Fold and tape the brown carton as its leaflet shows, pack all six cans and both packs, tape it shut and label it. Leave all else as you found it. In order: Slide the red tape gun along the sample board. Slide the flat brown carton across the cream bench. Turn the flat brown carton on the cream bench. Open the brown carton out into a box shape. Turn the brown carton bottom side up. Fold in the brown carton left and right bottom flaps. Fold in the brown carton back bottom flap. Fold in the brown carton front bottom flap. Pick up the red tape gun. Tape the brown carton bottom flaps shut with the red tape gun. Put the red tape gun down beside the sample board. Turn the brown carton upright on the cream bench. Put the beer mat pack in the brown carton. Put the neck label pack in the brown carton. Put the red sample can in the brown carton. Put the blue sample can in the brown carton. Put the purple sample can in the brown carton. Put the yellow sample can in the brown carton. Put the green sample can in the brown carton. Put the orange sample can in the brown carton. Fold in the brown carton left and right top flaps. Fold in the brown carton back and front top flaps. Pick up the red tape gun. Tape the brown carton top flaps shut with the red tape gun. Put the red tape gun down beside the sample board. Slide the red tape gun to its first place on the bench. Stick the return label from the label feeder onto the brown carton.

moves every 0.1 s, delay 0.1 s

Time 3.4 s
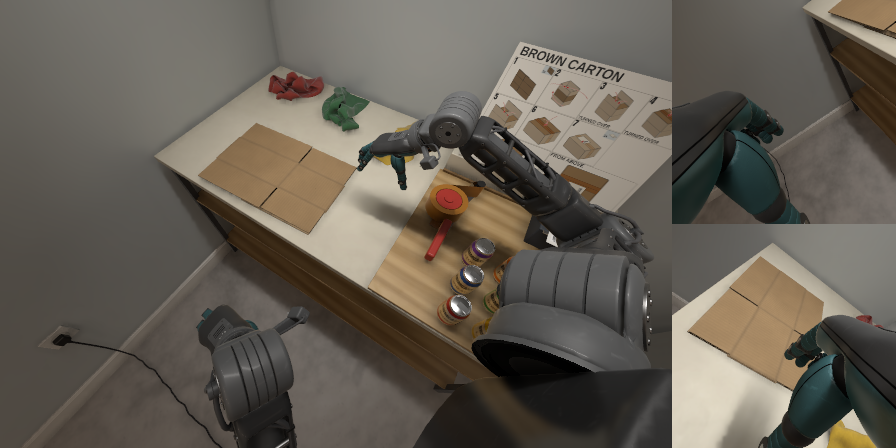C559 R526623359499600501416499554096t515488623i521606624m504606625r487607622e619608303 L456632267500600499584500445096t515512623i521394624m504394625r487393622e483644187 E444559

hold
Lt507496501i500497499m500499500
Lt537474501i501491496m500491499r500496499
Lt558443487i503475486m500478495r499487495
Lt550418467i505470479m500461483r497472485
Lt511412453i505470475m500464479r496469480
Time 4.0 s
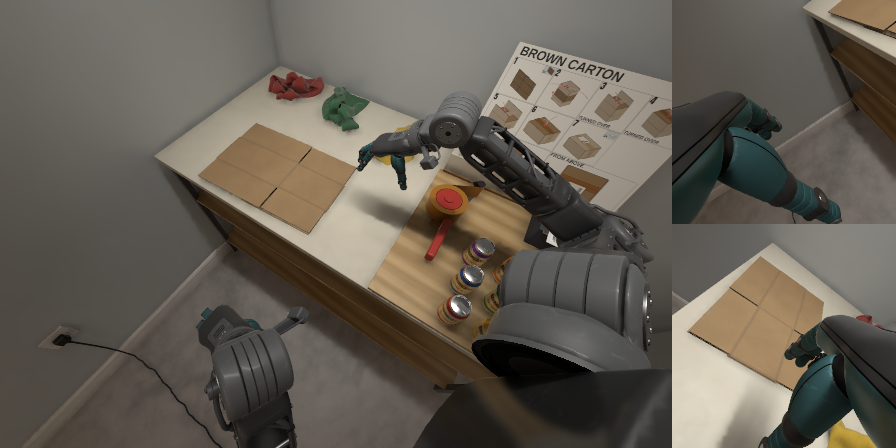C559 R526623359499600501416499554096t515488623i521606624m504606625r487607622e619607303 L456632267500600499584499445082t564476619i523379617m504378623r487384619e483644187 E444559

Lt486438463i503484485r496479484
Lt480468480i501492491m501491491r498489489
Lt486487492
Lt493494497
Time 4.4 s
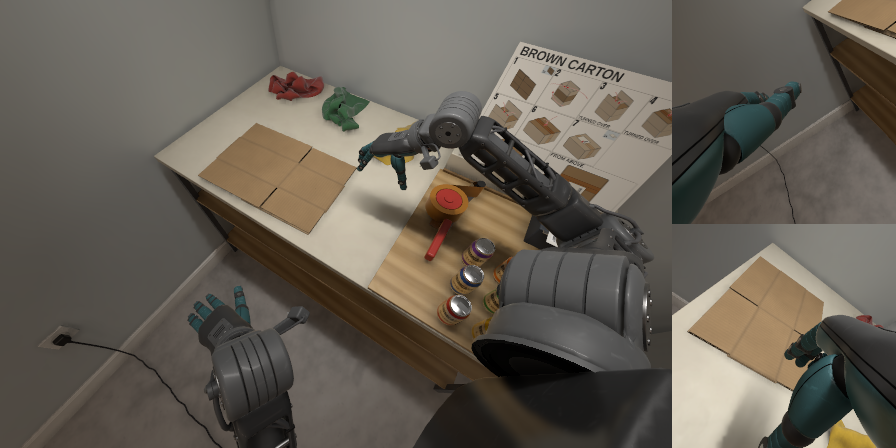C559 R526623359499600501416499554096t515488623i521606624m504606625r487607622e619608303 L456632267500600499584499445032t561400576i526359600m504347603r483357599e483644187 E444559

R500498500 L500498500i500497496
R500492500e500492500 L500492500t498499501e500492500
R500484500e500484500 L500484500t498500501e500484499
R500477500e500478500 L500477500t501501500e500478500
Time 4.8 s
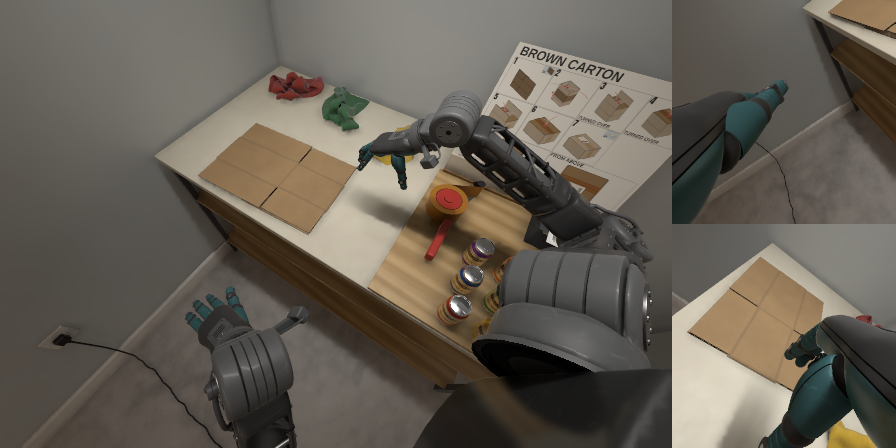C559 R526622359499600501416499554096t515488623i521606624m504606625r487607622e619607303 L456632267500600499584500445028t556396575i526359600m505347602r483355597e482644187 E444559

R500473500e499477502 L500474500t498499500e499477503
R500473500e499477502 L500473500t499500500e499477504
R500476501e500478501 L500476501t499499500e500477502
R500479500e500478500 L500479500t501500500e500478500
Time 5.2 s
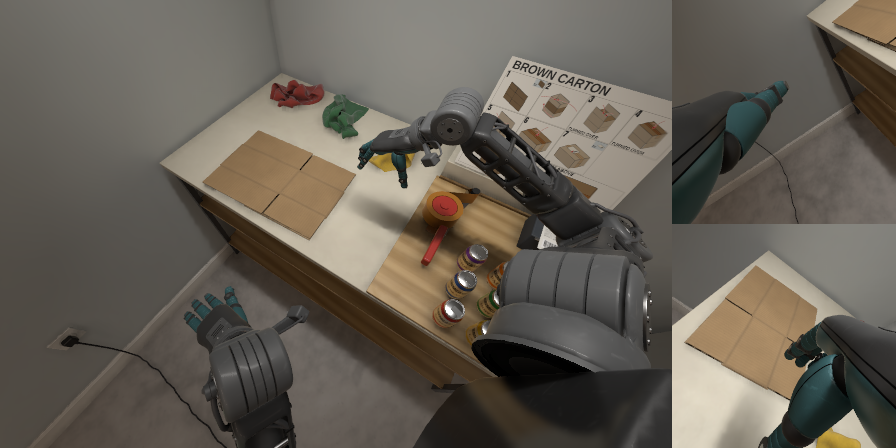C559 R526621359499600501416499554096t515488623i521606624m504606625r487607622e619607303 L456630267500600499584499445028t555396575i526359600m505347602r483355597e482644188 E444559

R500480500e500478500 L500480500e500478499
R500479500e500478500 L500479500e500478499
R500478500e500478500 L500477500e500478500
R500478500e500478500 L500478500t499499500e500478500
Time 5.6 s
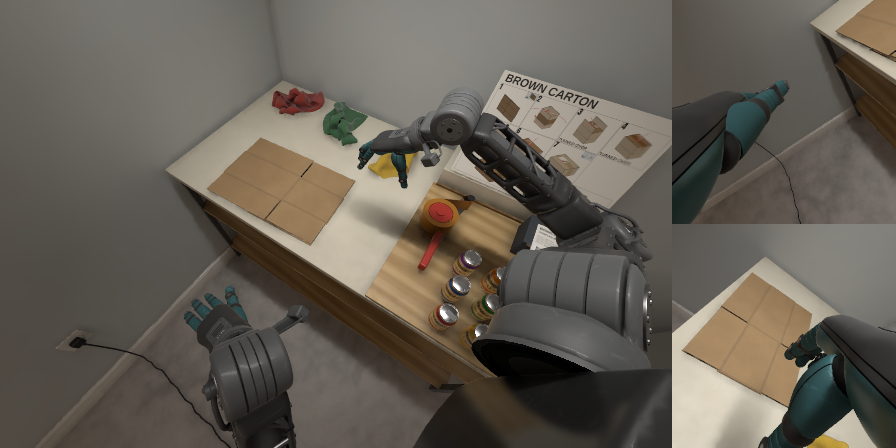C559 R526621359499600501416499554096t515488623i521606624m504606625r487607622e619606303 L456630267500600499584499445028t557396574i526359600m505347602r483355597e482643188 E444559

R500480500e500478499 L500480500e500479499
R500485500e501479498 L500485500e501480496
R500492500e501486497 L500491500e501487496
hold
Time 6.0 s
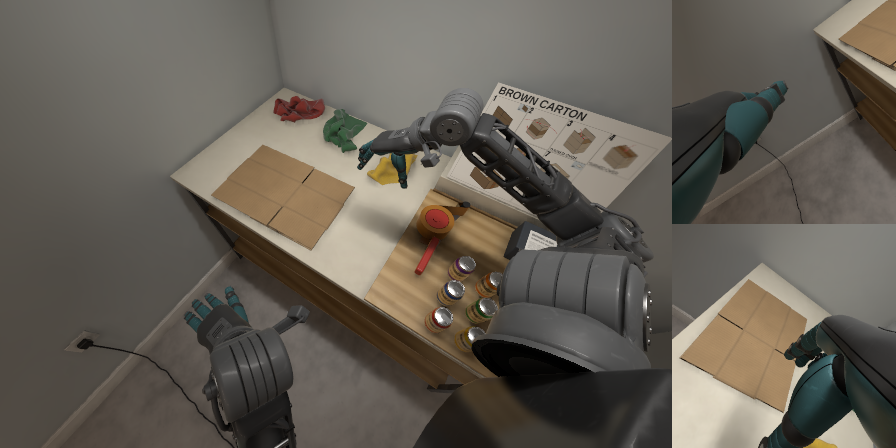C559 R526623359499600501416499554096t515488623i521606624m504606625r487607622e619607303 L456632268500600499584500445028t555396574i526359600m505347602r483355597e482644187 E444559

hold
R500499500
hold
Rt500502501i500498501m500498500r500498500 L500500500
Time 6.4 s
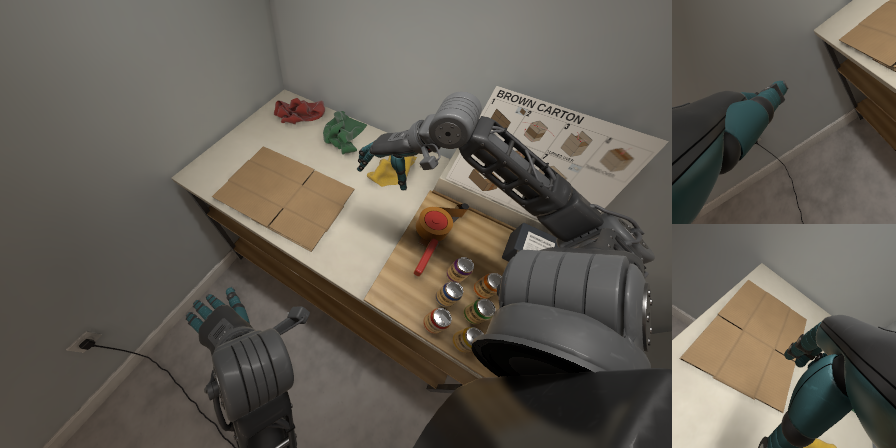C559 R526623359499600501416499554096t515488623i521606624m504606625r487607622e619607303 L456632267500600499584499445028t555396574i526359600m505347602r483355597e482644187 E444559

R493505495500497500500t500512501i500488501m500488500r500488500 L495507495499501499500e490501492
R483513490500493500500t500511501m500488500 L489516489498502498500e476502480
R471522483500487500500t500513500i500488500m500488500r500489500 L481525482497504496500e469503469
R464527479500482500500t500511500i500489500m500488500r500488500 L476531478495506494500e477503465
